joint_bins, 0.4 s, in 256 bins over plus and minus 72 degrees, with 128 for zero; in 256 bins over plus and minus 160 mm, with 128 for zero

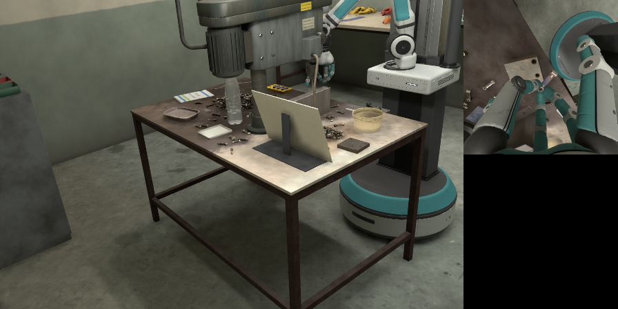R joints 48 1 134 -1 45 -138, 297 -270 103, -2 -1 -100, -2 100 -1, 7, tips 0 -12 146, 89 -29 145, 6 9 146, -6 9 145, -90 -29 144. Torso joints 514. Base. Camera 1956 1125 728, -54 -73 -42, -77 63 -9

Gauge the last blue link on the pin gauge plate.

111 105 142 129 136 88 0 128 128 128 128 128 128 128 128 128 128 128 128 128 128 128 128 128 128 128
